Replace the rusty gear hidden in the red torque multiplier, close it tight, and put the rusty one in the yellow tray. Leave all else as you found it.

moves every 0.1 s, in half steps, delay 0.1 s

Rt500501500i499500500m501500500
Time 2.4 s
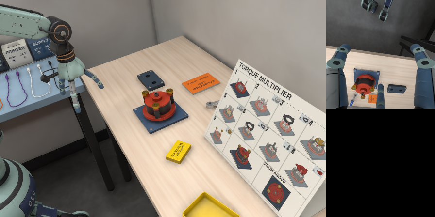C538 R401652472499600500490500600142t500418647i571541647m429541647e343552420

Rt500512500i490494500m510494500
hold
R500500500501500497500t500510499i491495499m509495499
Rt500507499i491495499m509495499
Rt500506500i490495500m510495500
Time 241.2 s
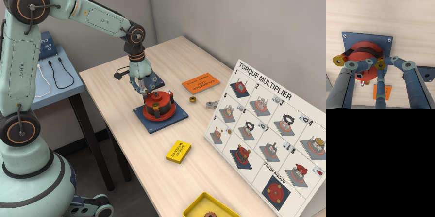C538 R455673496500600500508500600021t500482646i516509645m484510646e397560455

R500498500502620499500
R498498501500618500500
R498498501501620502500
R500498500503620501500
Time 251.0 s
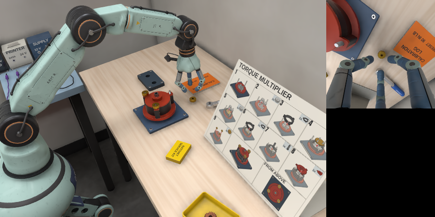C538 R500680504499600500585501553038t500473647i523513647m477514646e427587466

R500522500
hold
R500502500500500500500
hold
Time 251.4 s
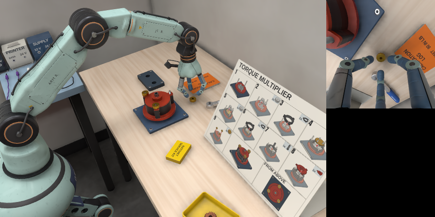C538 R501684504500600500580500560038t500473647i523513647m477514646e429589467

R500502500
R501510502
R501520502
R500530500
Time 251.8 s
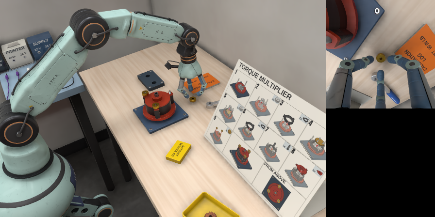C538 R501686504500600500580500560038t500473647i523513647m477514646e429590467

R500536500
R500528500502498499500
R500518500
R500508500500500500500
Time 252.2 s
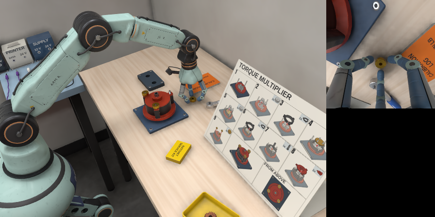C538 R501692504500600500579500561038t500473647i523513647m477514646e431592468

hold
hold
Rt500505500i496498500m504497500
hold
Rt500505500i496498500m504497500
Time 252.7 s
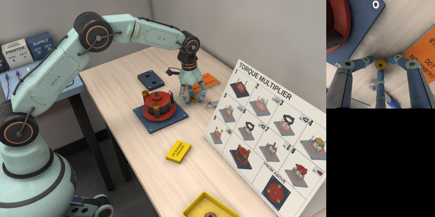C538 R501693504500600500580500561036t500474647i523513647m478513647e431593468

Rt500505500i496498500m504498500
Rt500505500i496498500m504498500
Rt500505500i496498500m504498500
Rt500501499i499499499m502499499
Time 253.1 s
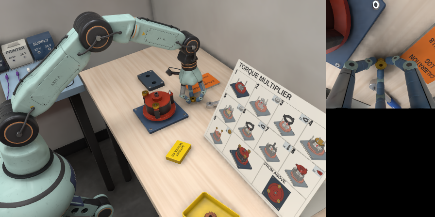C538 R501693504500600500580500561025t500480647i518511647m482510647e431593468

Rt500510495i488493493m512493493
R500502500t500518490i478487486m522487486
Rt500523487i472484481m528484481
hold
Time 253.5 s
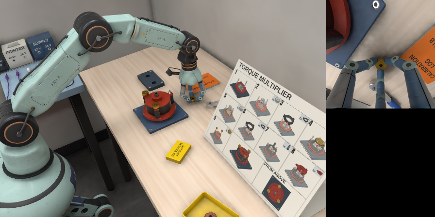C538 R501693504500600500580500561021t500482646i517510646m484510646e431593468

hold
R500486500500498500500
R500470500500490500500
R497452499500456500500
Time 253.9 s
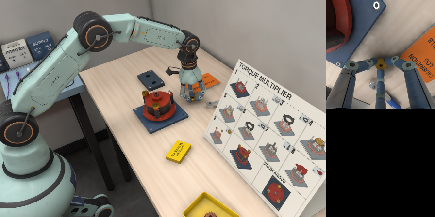C538 R501691504500600500579500562021t500483646i516510645m484509646e431592468

R495440499498418501500
R491432496500398500500
R484434493500394500500
R477438489497396499500
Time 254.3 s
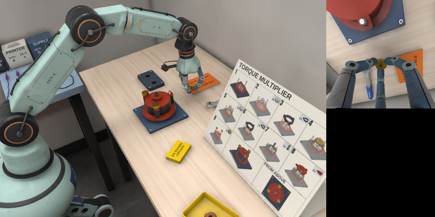C538 R499678503500600501528499596021t500483646i516510645m484509646e427587466

R466444486497396499500
R454458481498396501500
R443472476498394501500
R439486474498394501500
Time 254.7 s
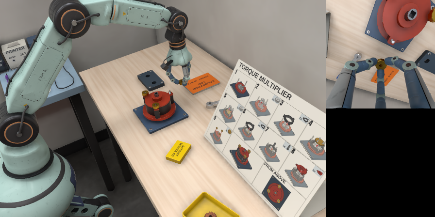C538 R491667500500600500452500588021t500483646i516510645m484509646e419577462

R439496474498398501500
R455506480498422501500
R475512490498448501500
R491510496500472500500
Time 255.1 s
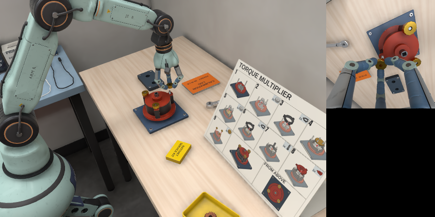C538 R480667495501600500408500540021t500483646i516510645m484509646e410568458

R497504499
hold
hold
hold
hold
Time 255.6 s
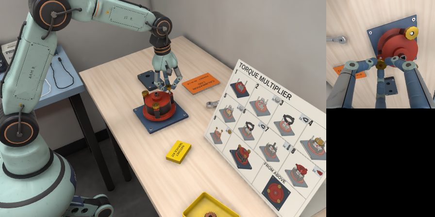C538 R479668495501600500406500533021t500483646i516510645m484509646e409568458

hold
R502502499
hold
R500500500
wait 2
R500506500
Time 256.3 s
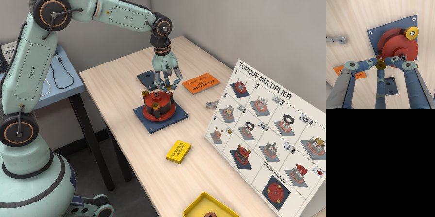C538 R479668495501600500406500533021t500483646i516510645m484509646e409568458

R501512502
R499512503
R498512501
hold
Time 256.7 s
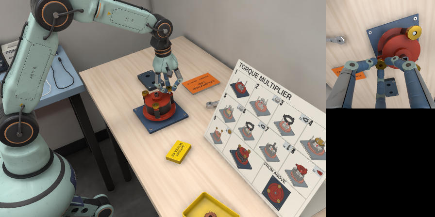C538 R479671495501600500406500533021t500483646i516510645m484509646e410569458

R500502500
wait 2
R500502500
R500506500
R500508500
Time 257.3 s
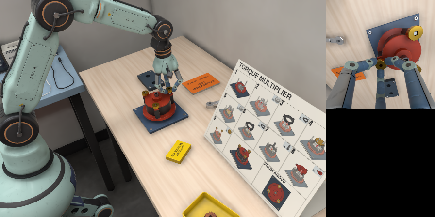C538 R479671495501600500406500533021t500483646i516510645m484509646e410569458

R500506500500508500500
R498504501501548502500
R500504500501592502500i474484482m526483481
R499504498501612502500
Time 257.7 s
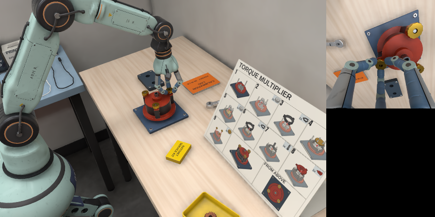C538 R479672495500600501411500547020t500482646i517509645m485510646e411569458

R497504499500616500500
R497504499500616500500
R497504499501616502500
R497504499501616502500
